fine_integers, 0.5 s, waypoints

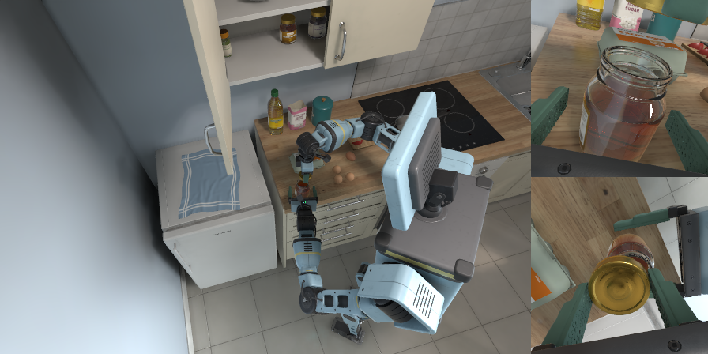R 485 -155 143, 0 -1 -100, -50 86 0, 58. L 487 -137 41, 48 -85 -21, -87 -50 1, 100. Camera 177 617 1298, 32 -48 -82, -86 -50 -5
48504,-15527,14271,8159,-30292,98,5766,48738,-13699,4150,17772,-10223,14244,10017

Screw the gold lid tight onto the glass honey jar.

49945,-13376,14477,8299,-30271,138,4768,49590,-15322,3778,17784,-10219,14247,10017
